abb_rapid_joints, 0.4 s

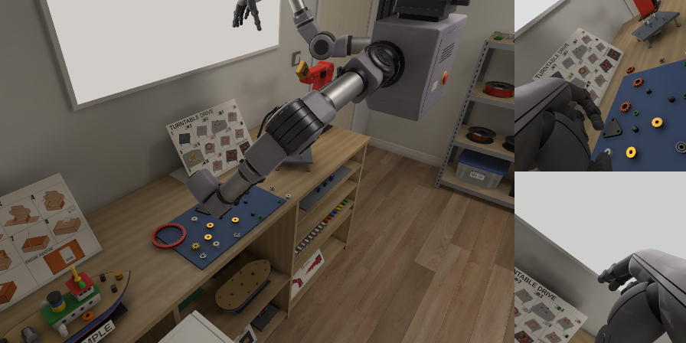R joints 78 -23 72 161 115 -172, 622 38 645, 0 0 -100, 100 0 0, 96, tips 15 -12 123, 26 105 124, 5 106 125, -16 106 122, -40 102 103. L joints -53 86 85 -1 38 49, 357 519 204, 16 -12 -98, -65 73 -19, 14, tips 15 -26 109, 23 -67 110, 5 -43 74, -11 -40 66, -27 -37 60. Torso joints 761. Base. Camera -304 1100 891, 53 -65 -54, -77 -64 0
T_ROB_R: MoveAbsJ [78.2,-23.2,72.4,161.0,114.8,-172.4], vmax, fine, tool0;
T_ROB_R: g_MoveTo 96.0;
T_ROB_R: Set_thumb [15.0,-12.0,123.1];
T_ROB_R: Set_index [25.9,105.4,124.4];
T_ROB_R: Set_middle [5.0,106.3,125.3];
T_ROB_R: Set_ring [-16.1,106.2,121.7];
T_ROB_R: Set_little [-39.7,102.0,103.2];
T_ROB_L: MoveAbsJ [-53.4,86.3,84.7,-1.1,37.6,49.5], vmax, fine, tool0;
T_ROB_L: g_MoveTo 14.0;
T_ROB_L: Set_thumb [15.4,-26.1,108.5];
T_ROB_L: Set_index [22.7,-66.9,109.5];
T_ROB_L: Set_middle [5.0,-43.3,74.2];
T_ROB_L: Set_ring [-11.3,-40.4,65.9];
T_ROB_L: Set_little [-27.0,-37.5,59.7];
Set_torso [760.9];
Set_base [0.0,0.0,0.0];

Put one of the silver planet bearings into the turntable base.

T_ROB_R: MoveAbsJ [78.1,-23.3,72.5,160.9,114.8,-172.5], vmax, fine, tool0;
T_ROB_L: MoveAbsJ [-53.1,78.4,96.0,39.3,13.1,21.8], vmax, fine, tool0;
T_ROB_L: g_MoveTo 13.8;
T_ROB_L: Set_thumb [15.5,-26.0,108.5];
T_ROB_L: Set_index [22.8,-66.5,109.3];
T_ROB_L: Set_middle [5.0,-43.4,73.7];
T_ROB_L: Set_ring [-11.3,-40.2,65.5];
T_ROB_L: Set_little [-27.0,-37.5,59.0];
